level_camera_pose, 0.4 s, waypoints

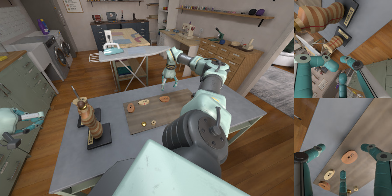R 149 489 679, -3 100 7, 40 7 -91, 101, tips 0 -58 147, 51 30 147, -51 30 147. L -428 354 252, 10 77 63, -12 64 -76, 9, tips 0 0 147, 17 -9 108, -16 -10 108. Base. Head -59 42. Camera 597, 0 68 74, 100 0 0
R537622420497600507540507409101t500500500i500500500m500500500 L393589313510577563488564424009t500500500i500500500m500500500 B500500500 E500500

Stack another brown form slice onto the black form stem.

R537622419497600507540507409101i501499500m499499500 L392589312510577563488564424010 B501501500
